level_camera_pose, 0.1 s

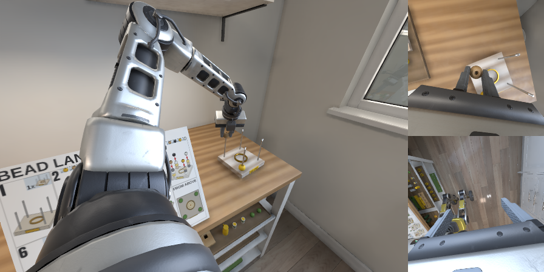R 399 20 -276, 0 100 0, 47 0 -88, 110. L 97 312 564, -2 91 41, 100 0 4, 27. Base. Head 62 30. Camera 466, 0 50 87, 100 0 0
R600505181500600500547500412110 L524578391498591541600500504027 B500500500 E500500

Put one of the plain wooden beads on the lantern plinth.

L524584391498591541600500504012 E499500
